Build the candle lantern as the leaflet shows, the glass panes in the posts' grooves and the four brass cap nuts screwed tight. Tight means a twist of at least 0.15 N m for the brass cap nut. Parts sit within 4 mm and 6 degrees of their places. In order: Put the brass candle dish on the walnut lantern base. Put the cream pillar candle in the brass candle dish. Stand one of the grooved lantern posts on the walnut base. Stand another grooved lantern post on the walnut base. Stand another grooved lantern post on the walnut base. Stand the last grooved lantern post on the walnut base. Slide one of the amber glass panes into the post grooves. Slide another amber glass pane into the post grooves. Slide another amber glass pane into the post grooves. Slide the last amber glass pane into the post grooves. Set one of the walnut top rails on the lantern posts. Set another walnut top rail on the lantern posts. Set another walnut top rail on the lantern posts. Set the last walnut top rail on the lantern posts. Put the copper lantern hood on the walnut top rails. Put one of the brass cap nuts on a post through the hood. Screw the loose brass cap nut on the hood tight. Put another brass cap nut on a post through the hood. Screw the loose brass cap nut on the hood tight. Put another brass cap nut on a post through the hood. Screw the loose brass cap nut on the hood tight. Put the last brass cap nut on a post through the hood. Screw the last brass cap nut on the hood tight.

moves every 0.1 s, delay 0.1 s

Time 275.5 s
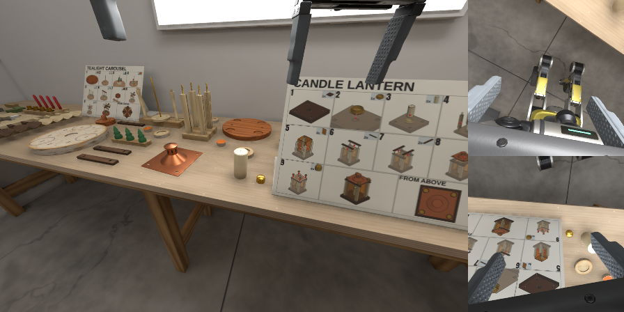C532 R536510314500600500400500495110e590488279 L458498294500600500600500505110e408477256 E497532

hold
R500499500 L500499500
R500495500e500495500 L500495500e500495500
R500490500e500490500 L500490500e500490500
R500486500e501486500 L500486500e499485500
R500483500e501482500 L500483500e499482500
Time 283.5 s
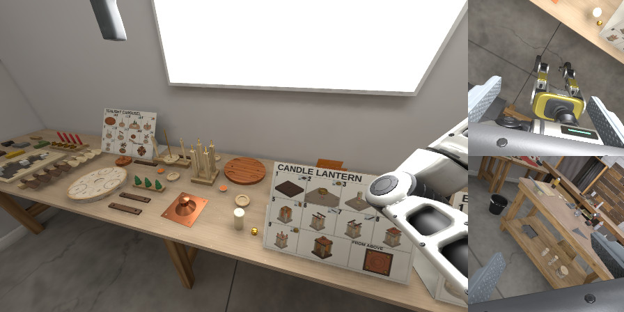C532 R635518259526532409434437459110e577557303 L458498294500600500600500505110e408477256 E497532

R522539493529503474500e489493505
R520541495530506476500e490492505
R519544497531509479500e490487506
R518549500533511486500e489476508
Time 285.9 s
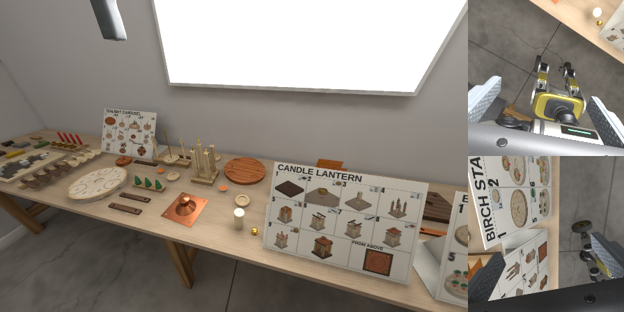C532 R647556298500600496498496400110e576492290 L458498294500600500600500505110e408477256 E497532

R498494509503494501500e501493494
R499496507502496500500
R500498504502497500500
R500499502
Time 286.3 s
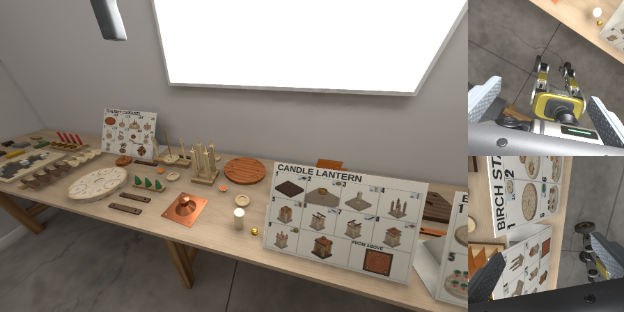C532 R646555301500600500505500400110e576490289 L458498294500600500600500505110e408477256 E497532

hold
hold
B501500502
B502500507
B505500515
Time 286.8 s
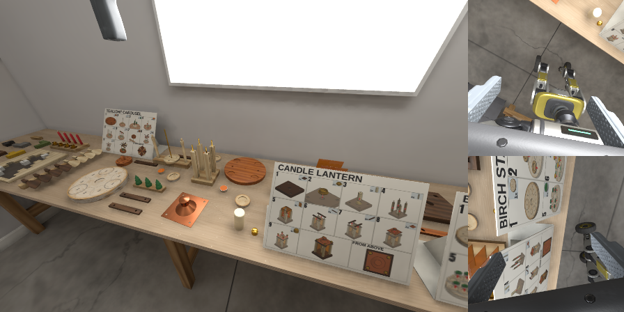C532 R646554301500600500505500400110e576490289 L458498294500600500600500505110e408477256 E497532

B508500524
R499500501 B511500532
R499500502 L499500501 B514501539
L499500500 B516501546
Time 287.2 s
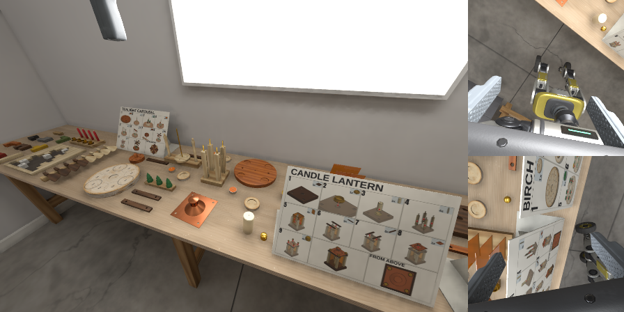C532 R646554302500600500505500400110e576490289 L458498294500600500600500505110e408477256 E497532

B518501553
R499500501 B520501559
B522501564
B524501569
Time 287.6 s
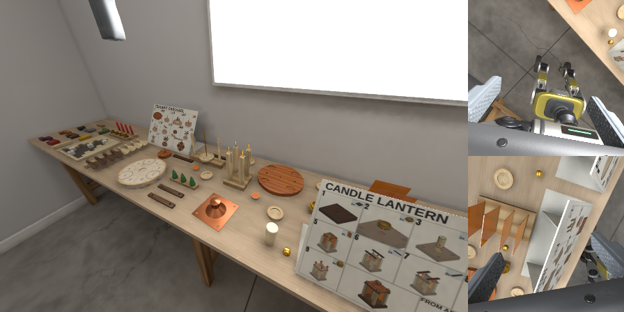C532 R646554302500600500505500400110e576490289 L458498294500600500600500505110e408477256 E497532

B525502574
L499500500 B526502577
B527502580
B528502582
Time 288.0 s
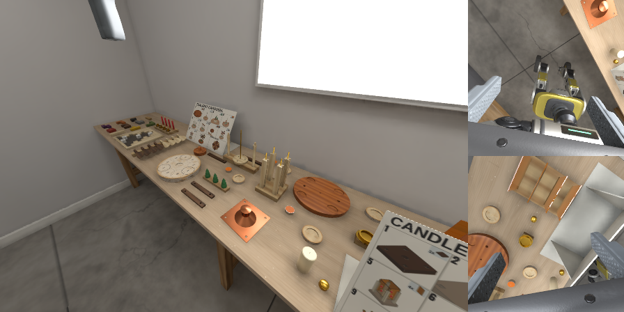C532 R646554302500600500505500400110e576490289 L458498294500600500600500505110e408478255 E497532

R500500501 B528502583
B528502583
B528502583
B528502581
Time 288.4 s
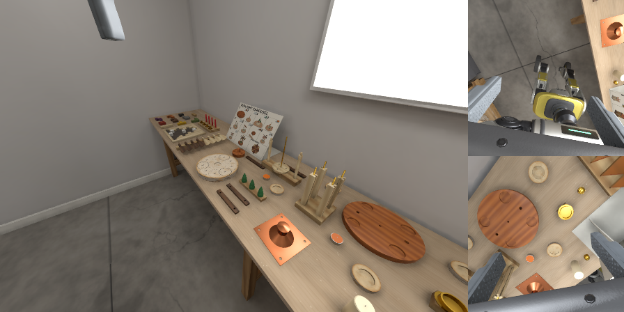C532 R646554302500600500505500400110e576490289 L458498294500600500600500505110e407478255 E497532

B528502579
B527502576
B525502573
B523502569
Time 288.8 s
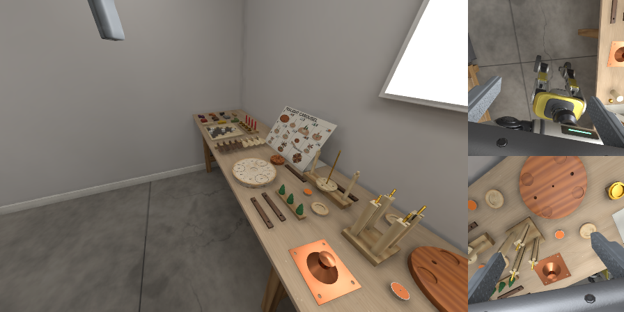C532 R646555302500600500505500400110e576490289 L458498294500600500600500505110e407477255 E497532

B521501564
R500500499 B519501558
B518501551
B516501544
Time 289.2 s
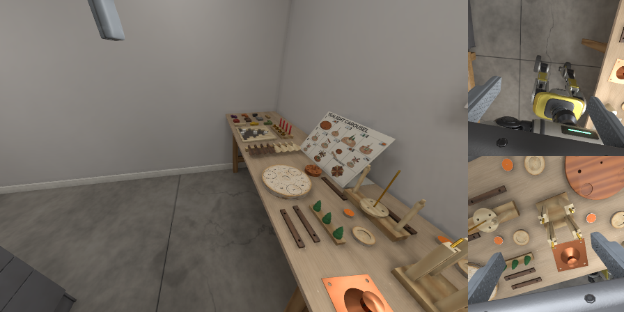C532 R646555302500600500505500400110e576490289 L458498294500600500600500505110e407478255 E497532

R500499499 L500500500 B513500538
L501500500 B510500530
R501500498 B507500522
B505500514
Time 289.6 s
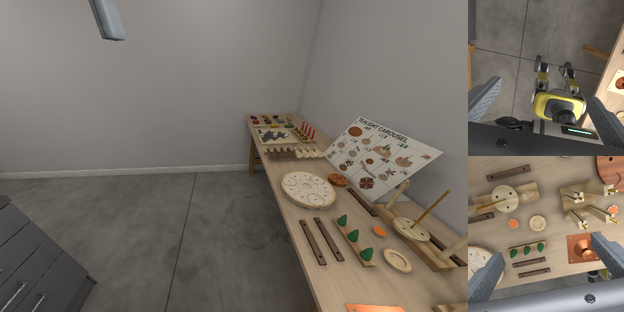C532 R646554302500600500505500400110e576490289 L458498294500600500600500505110e408477255 E497532

R501500498
hold
R501500499
hold
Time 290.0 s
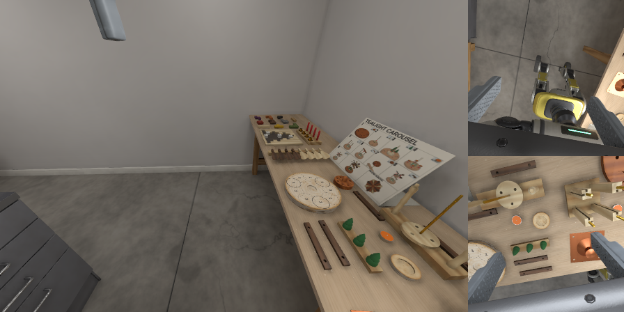C532 R646554301500600500505500400110e576490289 L458498294500600500600500505110e408477256 E497532

hold
E499500
E483504
E454511
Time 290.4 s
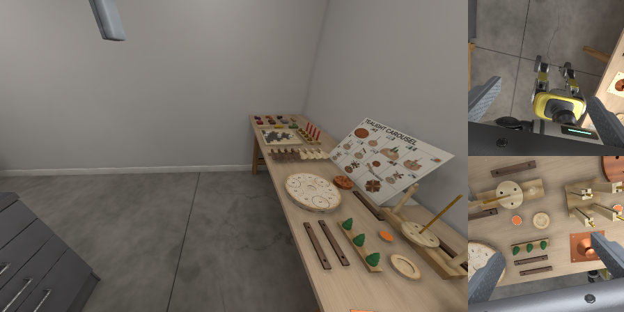C532 R645554304500600500506500400110e575490290 L457498293500600500600500507110e407477254 E496532

E422519
E400524
E397525
E416520
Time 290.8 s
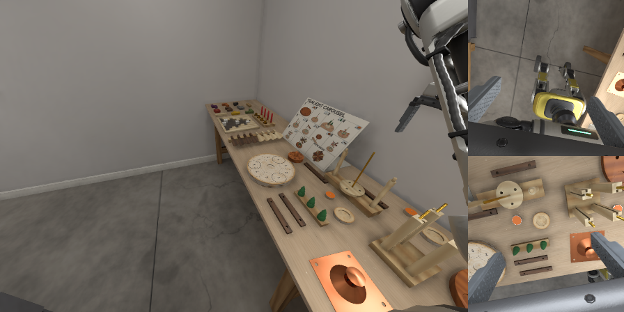C537 R609552352500600500542500409110e548488313 L437496274500600500591500542110e405476220 E475538

hold
hold
hold
hold
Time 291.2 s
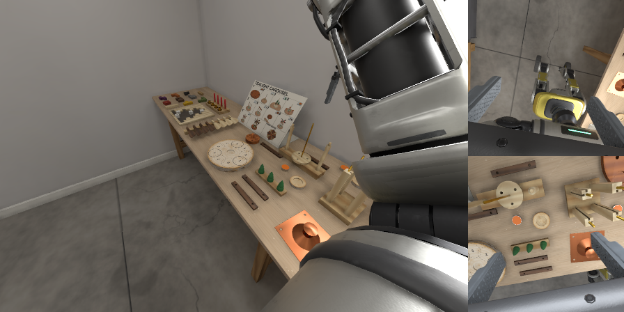C540 R586552369500600500557500418110e533487321 L430496263500600500582500557110e408475204 E465540

hold
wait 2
R500490500500500500460
R500482500500500500460
R500486500500500500460
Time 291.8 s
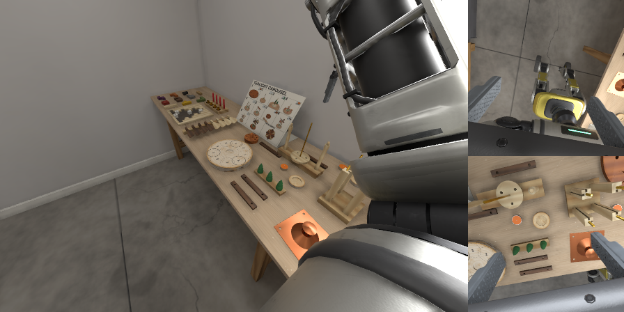C540 R586549369500600500557500418096e533486320 L430495263500600500582500557110e408475203 E465540

R500496499500500500485
R500500500
hold
hold
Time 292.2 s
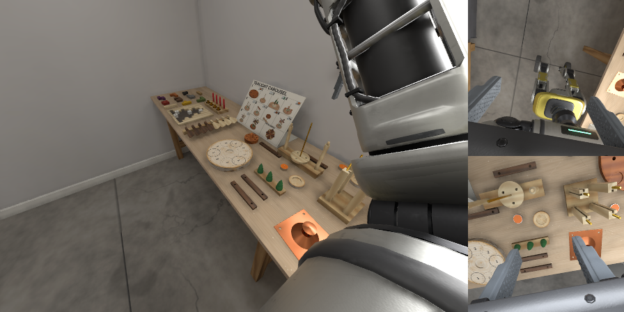C540 R586547369500600500557500418066e533486320 L430495263500600500582500557110e408475203 E465540

hold
B495500500
B483500499
B468500499
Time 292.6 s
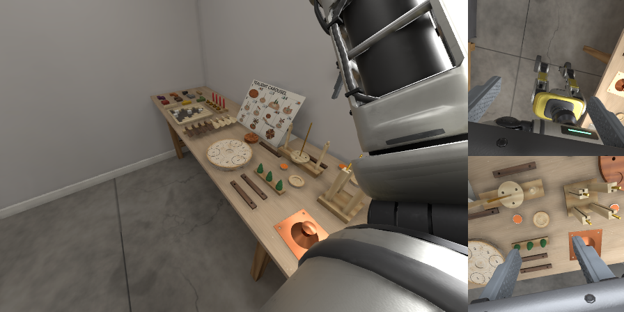C540 R586547369500600500557500418066e534486319 L430496263500600499582500557110e408475203 E465540

B457500499
B455500499
B463500499
B480500500
